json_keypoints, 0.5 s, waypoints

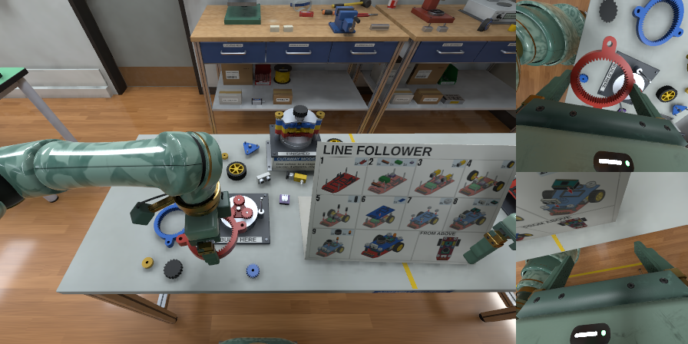R 299 -497 115, -11 0 -99, 1 -100 0, 110. L 335 92 153, 1 1 -100, 99 17 1, 103. Base. Head 0 50. Camera 144 -1 567, 64 0 -77, 0 -100 0
{"right": {"points": [312.1, -496.3, 233.8, 298.2, -431.8, 114.3, 299.2, -561.8, 114.7]}, "left": {"points": [333.9, 91.0, 273.0, 395.3, 102.4, 153.6, 274.4, 81.6, 152.4]}, "base": [0.0, 0.0, 0.000], "head": [0.002, 0.872]}

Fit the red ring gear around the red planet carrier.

{"right": {"points": [311.2, -495.6, 234.5, 298.5, -431.1, 114.9, 299.6, -561.0, 115.3]}, "left": {"points": [334.3, 90.0, 263.0, 390.1, 101.1, 143.3, 279.6, 78.9, 142.8]}, "base": [-0.5, -0.4, 0.001], "head": [-0.001, 0.875]}
